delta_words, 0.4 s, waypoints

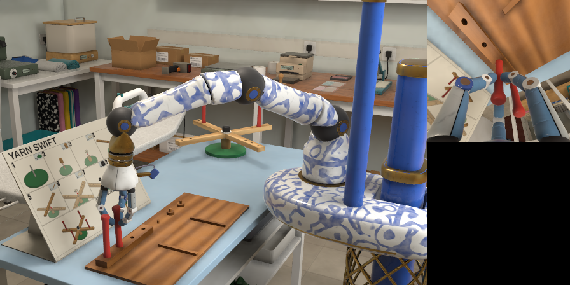R -231 583 1200, -7 100 -3, -6 -3 -100, 10, tips 0 -12 146, 11 6 146, -13 8 146. Base. Camera 1465, 0 30 95, 100 -2 0

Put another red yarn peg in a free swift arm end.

R up 11 close 10t500516491i479488486m520488487 B500500500
